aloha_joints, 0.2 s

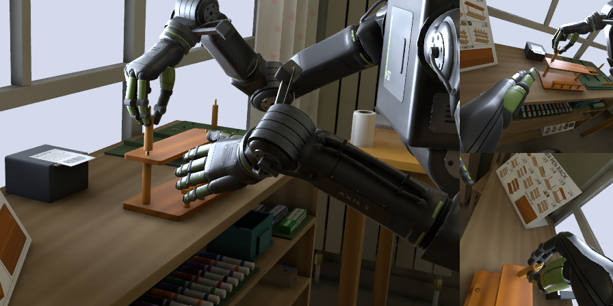R joints 54 24 -38 104 53 -87 8, 517 -62 178, 3 4 -100, 72 69 5, 7, tips 16 35 124, 24 57 126, 6 57 125, -10 43 56, -22 42 51. L joints -5 52 11 121 103 -71 21, 336 203 158, -35 -74 -57, -93 37 7, 30, tips 56 -104 74, 27 -144 97, 4 -154 102, -18 -145 97, -40 -123 85. Torso joints 384. Base. Camera 372 1247 469, 0 -97 -26, -100 -1 6
[-0.094, 0.907, 0.185, 2.120, 1.803, -1.243, 0.359, 0.31, 0.056, -0.104, 0.074, 0.027, -0.144, 0.097, 0.004, -0.154, 0.102, -0.018, -0.145, 0.097, -0.040, -0.123, 0.085, 0.937, 0.416, -0.663, 1.809, 0.922, -1.527, 0.138, 0.08, 0.016, 0.035, 0.124, 0.024, 0.057, 0.126, 0.006, 0.057, 0.125, -0.010, 0.043, 0.056, -0.022, 0.042, 0.051, 0.384, 0.000, 0.000, 0.000]

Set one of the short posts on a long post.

[-0.094, 0.907, 0.185, 2.120, 1.803, -1.243, 0.359, 0.31, 0.056, -0.104, 0.075, 0.027, -0.143, 0.097, 0.004, -0.154, 0.102, -0.017, -0.145, 0.097, -0.040, -0.124, 0.084, 0.927, 0.422, -0.660, 1.813, 0.920, -1.516, 0.133, 0.00, 0.017, 0.047, 0.120, 0.022, 0.050, 0.123, 0.006, 0.053, 0.123, -0.010, 0.043, 0.056, -0.022, 0.041, 0.051, 0.384, 0.000, 0.000, 0.000]
